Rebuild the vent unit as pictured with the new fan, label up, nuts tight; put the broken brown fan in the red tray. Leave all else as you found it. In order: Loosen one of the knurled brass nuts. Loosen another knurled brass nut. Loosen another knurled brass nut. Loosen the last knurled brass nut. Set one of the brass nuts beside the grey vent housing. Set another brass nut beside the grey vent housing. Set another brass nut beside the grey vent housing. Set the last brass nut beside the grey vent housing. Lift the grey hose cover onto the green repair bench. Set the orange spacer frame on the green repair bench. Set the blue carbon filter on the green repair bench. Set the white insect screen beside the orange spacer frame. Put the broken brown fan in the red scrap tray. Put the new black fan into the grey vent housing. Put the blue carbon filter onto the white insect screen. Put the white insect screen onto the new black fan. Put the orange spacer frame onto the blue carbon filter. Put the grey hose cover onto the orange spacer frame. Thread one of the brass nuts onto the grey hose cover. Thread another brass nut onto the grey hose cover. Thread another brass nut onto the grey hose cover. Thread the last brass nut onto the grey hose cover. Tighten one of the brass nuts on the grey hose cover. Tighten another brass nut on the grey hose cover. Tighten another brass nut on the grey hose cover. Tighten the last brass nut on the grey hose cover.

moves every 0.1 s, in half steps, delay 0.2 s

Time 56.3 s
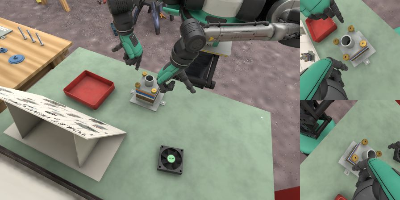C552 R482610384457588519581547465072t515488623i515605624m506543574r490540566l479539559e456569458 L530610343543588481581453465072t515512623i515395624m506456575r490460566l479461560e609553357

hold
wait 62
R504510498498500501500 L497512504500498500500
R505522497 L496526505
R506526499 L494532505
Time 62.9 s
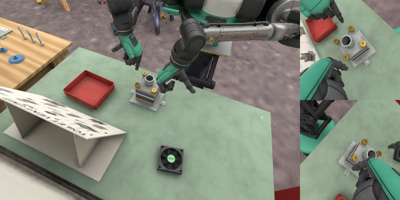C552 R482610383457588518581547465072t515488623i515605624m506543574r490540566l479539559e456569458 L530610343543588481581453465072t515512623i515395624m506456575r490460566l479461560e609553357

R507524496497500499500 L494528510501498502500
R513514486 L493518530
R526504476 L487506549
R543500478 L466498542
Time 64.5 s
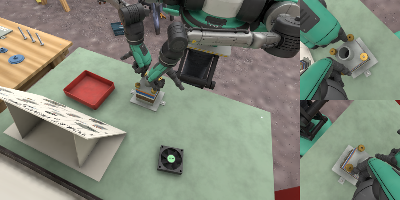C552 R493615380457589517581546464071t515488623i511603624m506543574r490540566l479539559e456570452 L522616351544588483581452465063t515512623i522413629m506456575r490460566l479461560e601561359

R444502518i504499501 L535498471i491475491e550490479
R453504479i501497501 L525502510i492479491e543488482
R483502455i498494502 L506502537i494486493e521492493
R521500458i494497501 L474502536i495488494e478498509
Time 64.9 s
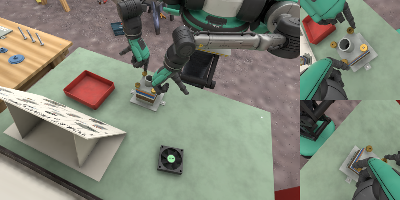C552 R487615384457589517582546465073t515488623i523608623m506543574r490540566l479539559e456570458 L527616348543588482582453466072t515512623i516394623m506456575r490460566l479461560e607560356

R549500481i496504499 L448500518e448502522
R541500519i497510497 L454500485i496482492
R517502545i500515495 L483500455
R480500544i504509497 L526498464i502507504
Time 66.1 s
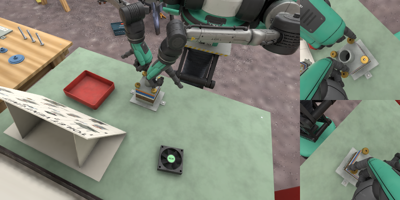C552 R492615382457588518582547468069t515488623i526599626m506543574r490540566l479539559e456571451 L520616353543588482582453466070t515512623i517398625m506456575r490460566l479461560e602560359

R451498510i490503497 L553502480i497504501
R459498481i491501498 L544502516i500508503
R484498456i493503498 L516502544i504508504
R525498465i503505499e503496453 L478500541i504503502
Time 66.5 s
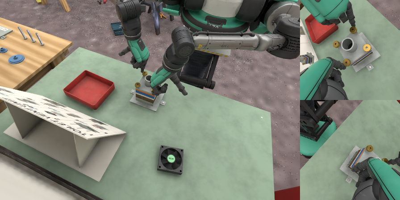C552 R486615383457589517582546465070t515488623i510601624m506543574r490540566l479539559e456571457 L527616347543589482583454468072t515512623i510394623m506456575r490460566l479461560e607561356

R547498487i504504499e503494467 L451498519i503499500
R535500520 L459498485i501493498
R508502546i503501500 L482496460i499483495
R471502540i504500500 L514496457i494478493
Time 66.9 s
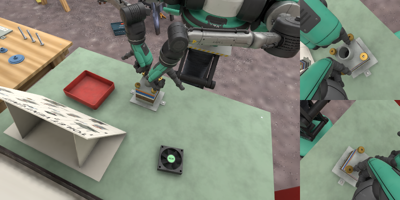C552 R493615380456588517581547465072t515488623i512605623m506543574r490540566l479539559e456570451 L522616351545588483581452465063t515512623i522412629m506456575r490460566l479461560e601561359

R443502516 L535496473i490476492e551490476
R453502479 L529500512i493480492
R487500457 L509500540i495487493
R526498464i499504499 L475498540
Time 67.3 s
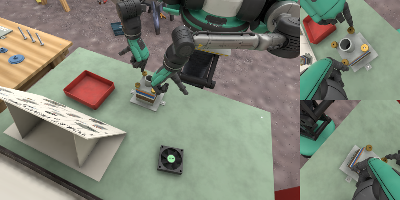C552 R486615385457589517581546464070t515488623i517602625m506543574r490540566l479539559e456570459 L527616346544588482581453466072t515512623i516394624m506456575r490460566l479461560e605561357

R548498489e501494470 L448498522i501487495
R539500527i500507498 L452496491i502482493
R511500557i502507498 L475496468i500471490
R469502545i502502500 L506496468i497465487e519498493
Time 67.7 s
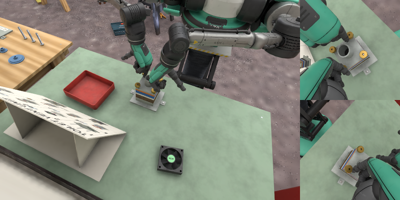C552 R494615380456588517581547465072t515488623i514606623m506543574r490540566l479539559e456570452 L523616350545588482581452466063t515512623i517413628m506456575r490460566l479461560e601561359

R441502512i501500500 L533498490i497466485e548490480
R447500489i500499500 L530500523i501478488
R468500481i498500500 L510500546
R486498487 L476498550i505492496
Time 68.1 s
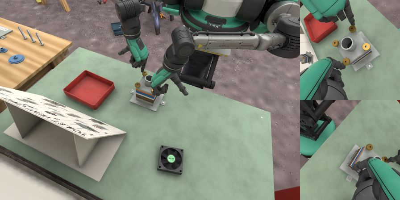C552 R484615385457589517581546465071t515488623i516605624m506543574r490540566l479539559e456570459 L527616346544588482582453468077t515512623i509384618m506456575r490460566l479461560e607560356

L450498544i506492496
R497496511i500501500 L454498515i506489495
L477498487i507484493
L527500470i505500500
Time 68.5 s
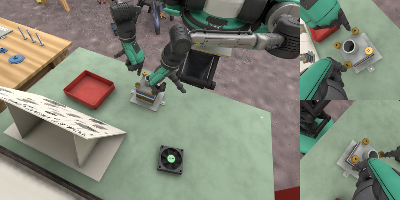C552 R484615382456588518581547465072t515488623i515606624m506543574r490540566l479539559e456570457 L522616348544588483583453471074t515512623i510391621m506456575r490460566l479461560e603560358

L563500479i500508504e563512470
L553500489i499509504
L526502498i503513506
Li501505502
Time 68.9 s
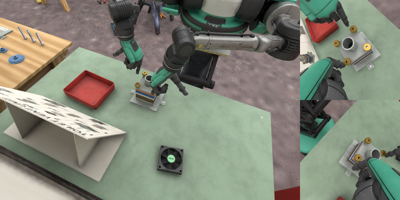C552 R483615383457588517581547465072t515488623i515606624m506543574r490540566l479539559e456570458 L528616344543589482582454467074t515512623i515390622m506456575r490460566l479461560e608563356

Li500501500
hold
hold
R504498498
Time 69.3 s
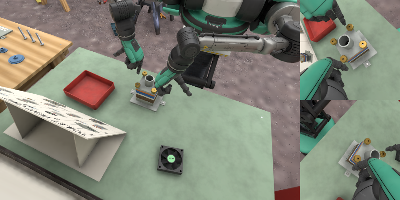C552 R483615383457588517581547465072t515488623i515606624m506543574r490540566l479539559e456570458 L528616345543588482582453467072t515512623i515395624m506456575r490460566l479461560e608563356

R504498498 L504498498
hold
hold
hold
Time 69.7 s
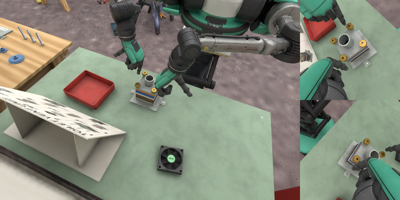C552 R483615383457588517581547465072t515488623i515606624m506543574r490540566l479539559e456570458 L529616344543588482582453467072t515512623i515395623m506456575r490460566l479461560e609563355

R500500500 L500500500
hold
L500500500
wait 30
R511498487 L497500529
R523498475 L489502553500502500500
R543500478 L467502544
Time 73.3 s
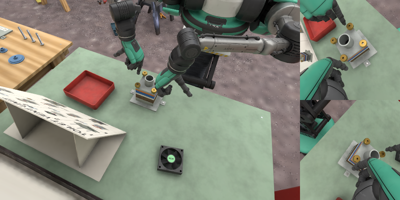C552 R483615383457588517581547465072t515488623i515606624m506543574r490540566l479539559e456570458 L529616344543588482582453467072t515512623i515395623m506456575r490460566l479461560e608563355

R554500490 L447500516
R540500520 L460498483
R512500545i503504499 L486498455i497491497
R475500540 L524500456
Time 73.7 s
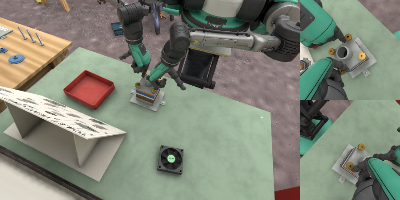C552 R491615378456588517581547464070t515488623i513603624m506543574r490540566l479539559e456570450 L523616352544588482581453465069t515512623i519401626m506456575r490460566l479461560e603564358

R450502517 L551500476i496505502e551494476
R460500483i500490504 L544500511i497511504e546490481
R484500456i497489504 L520502539i503518508
R519500459i493493502 L483504545i504517507
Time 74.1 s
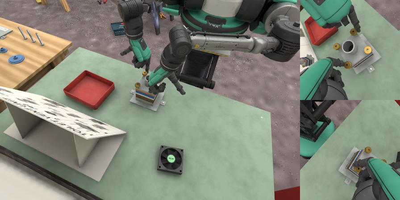C552 R488615385457589517582546465076t515488623i521614621m506543574r490540566l479539559e456570458 L524616346542589482582454466080t515512623i511379616m506456575r490460566l479461560e605564357

R550498488i495500499 L463504537i505518508
R543494527i497504499 L473502509i505514505
R515494551i498505498 L495498482i505509503
R477498543i502502500 L529498474i506508503
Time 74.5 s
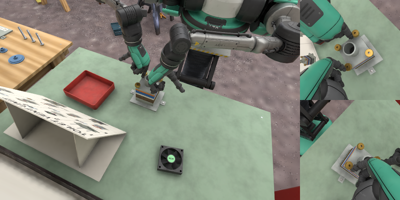C552 R492615378457588518581547465070t515488623i514601625m506543574r490540566l479539559e456571451 L520616349543589483583454469071t515512623i510397624m506456575r490460566l479461560e601563359

R449500519i504495502 L553500484i505507502
R458502484i501490504 L542502516i506508502e544492482
R480502456i497486505 L511500539i500494499
R516502458i493494501 L472500533i498489497
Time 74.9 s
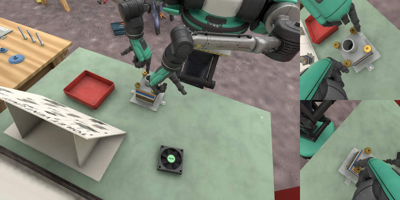C552 R488614385457589517582546465075t515488623i521612621m506543574r490540566l479539559e456570458 L527616346543589482582454467066t515512623i517406627m506456575r490460566l479461560e608563356

R546502481i496501499e502496465 L449502510i497490497
R540500517 L461500482
R512498545 L487498457i495486495
R472500541i503496502 L521498453i491489495
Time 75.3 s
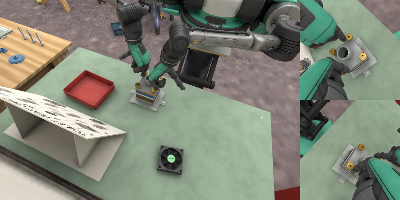C552 R491615378457589517581547465068t515488623i513598625m506543574r490540566l479539559e456570450 L522616352544588482581453465066t515512623i519406627m506456575r490460566l479461560e603563358

R445504515i502491503 L547502469i489499499
R459502476i500492502 L545504499i492508503
R492498454i500502500 L527504522i494517508e522490491
R532496461i500507499 L494502523i498523511
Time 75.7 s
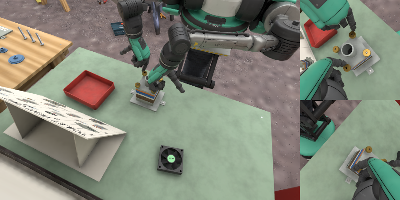C552 R486615385457589517581546464069t515488623i515599625m506543574r490540566l479539559e456570458 L524615348542589482582455464082t515512623i516376614m506456575r490460566l479461560e606564356

R553498484 L463500508i499525510
R538500521i500504499 L466500477i499521507
R510502545i501503499 L490500454i498515504
R473500539i502500500 L528500454
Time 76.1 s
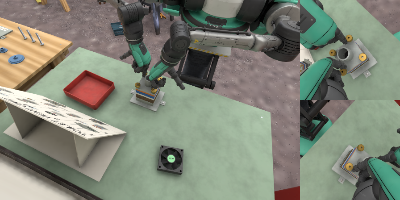C552 R493614379457588517581547465071t515488623i514604624m506543574r490540566l479539559e456571451 L521616352543589482581454464072t515512623i515395624m506456575r490460566l479461560e601564359

R451500514 L557502475
R462498479i498495502 L547500512i502512504e546492481
R489498456i498498501 L515498537i502495499e515488494
R522500464i497501499 L475500535i502489497
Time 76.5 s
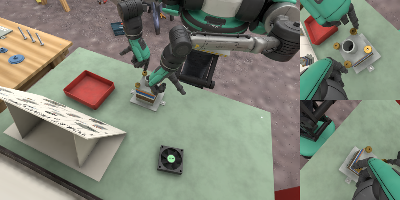C552 R488615385457589517581546465072t515488623i519607624m506543574r490540566l479539559e456571458 L525616346543589482582454466067t515512623i512404626m506456575r490460566l479461560e605564357

R547502487i498504498 L451502514i502490497
R540502525 L460500483i501491498
R513500552i501503499 L484498456i498482495
R471502540 L516500453i492480494
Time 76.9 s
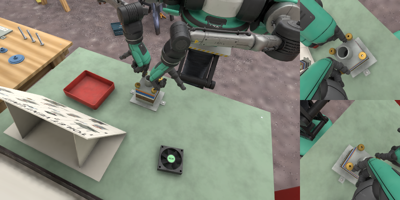C552 R491614378457588518581547465071t515488623i513604624m506543574r490540566l479539559e456571450 L523616352544588482581453465064t515512623i518410627m506456575r490460566l479461560e603563358

R443504507i501499501 L537502467i487481493
R445504481 L530504498i484487494
R464502474 L507504523i484495496e519490493
R483500484e500494491 L473502525i488499497
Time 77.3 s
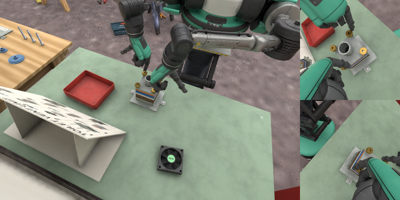C552 R488614386457588517581547464072t515488623i515607623m506543574r490540566l479539559e456571459 L526615348543588482580453463074t515512623i525391623m506456575r490460566l479461560e605564357

L448500513i492498497
L456498480
L481498451i492494497
L525502458i498503501
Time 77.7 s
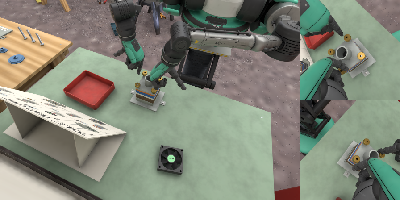C552 R483614383456588517581547465072t515488623i515606624m506543574r490540566l479539559e456570458 L523616353543588482581453464071t515512623i516396623m506456575r490460566l479461560e602563358

L553500481i504505503
L543496518i504504503
L512498545i505503503
L471500540e474492511
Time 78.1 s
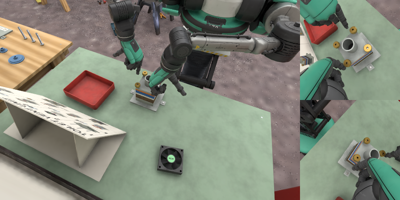C552 R483615382457588517581547465072t515488623i515606624m506543574r490540566l479539559e456570458 L527616346543589482582453466073t515512623i512392622m506456575r490460566l479461560e608564356

L447500514
L458498475i499498499
L486500447i497494498
L532500450i495499499
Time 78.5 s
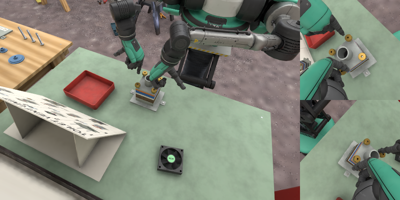C552 R483614383457588517581547465072t515488623i515606624m506543574r490540566l479539559e456570458 L522616352543588482581453465070t515512623i519399626m506456575r490460566l479461560e603563358

L563500474i496505501
L553500493i500506502
hold
Li501497499
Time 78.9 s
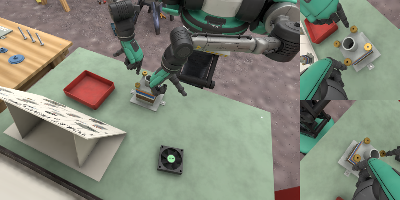C552 R483615382457588517581547465072t515488623i515606624m506543574r490540566l479539559e456570458 L528616344543589482582454466071t515512623i514396624m506456575r490460566l479461560e608564355

hold
hold
hold
R503498501
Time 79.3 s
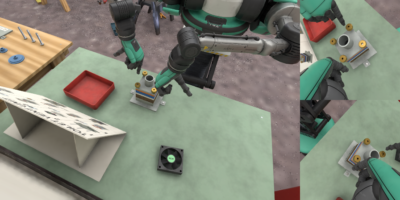C552 R483615383457588517581547465072t515488623i515606624m506543574r490540566l479539559e456570458 L528616345543588482582453466070t515512623i515398625m506456575r490460566l479461560e608564355

R503498501 L503498501
R501498502
hold
hold
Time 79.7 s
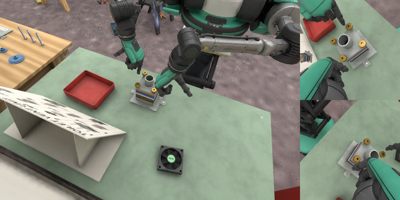C552 R483614383457588517581547465072t515488623i515606624m506543574r490540566l479539559e456570458 L529616345543588482582453466070t515512623i515398625m506456575r490460566l479461560e609564355

hold
R511498487 L494500528e496492502
R521498476 L485500553
R522500482501500502500 L464498543
R521502493 L449500515
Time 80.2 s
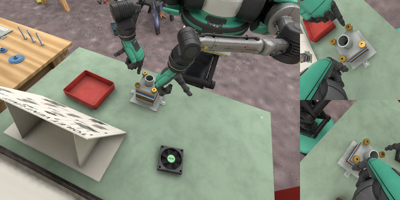C552 R485614381457588517581547465072t515488623i515606624m506543574r490540566l479539559e456570454 L528616349543588482582453466070t515512623i515398625m506456575r490460566l479461560e608563356

R521500498 L460500483i499493498
R521500498 L486498455i497489496
R523502501i503503499 L526500455i497495498
R524502508 L554502479i498501500e550496474
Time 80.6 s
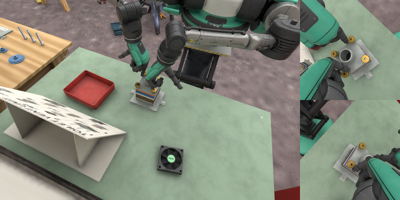C552 R489614379456588518580547464071t515488623i513604624m506543574r490540566l479539559e456570451 L520615350543588482581453465073t515512623i517392623m506456575r490460566l479461560e600564359

R518500518i504502500 L547500516i500505502e544490480
R509498527 L518498544i501504502
R497498529i503501500 L492496536499500498500i501502501
R491502527 L479500515i501501501
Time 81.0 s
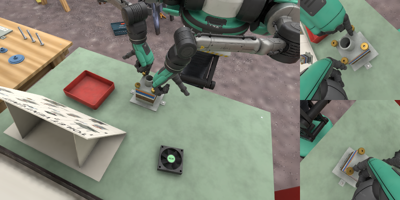C552 R493615380456588518581547464072t515488623i515606624m506543574r490540566l479539559e456570451 L527616347543589482582454466073t515512623i514392623m506456575r490460566l479461560e607563356

R489502522i500499500 L477502503
R487500518i499499500 L479500499i500499500
R475498513i498500500 L481500494
R464498505i498502499 L483500489i497497499
